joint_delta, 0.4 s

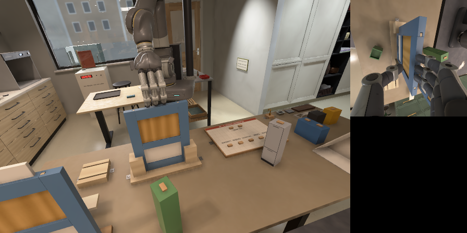R joints 4 -5 8 124 -2 49 -39, 510 69 331, 31 14 -94, 86 38 34, 29, tips 0 -26 176, 30 25 178, 0 26 178, -30 26 178. Torso joints 884. Base. Camera 1051 260 554, -86 -19 -47, -16 98 -9

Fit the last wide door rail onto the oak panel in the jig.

R498507503467462562505498t500498500i500499501m500498500r500497500 T499 B500500500
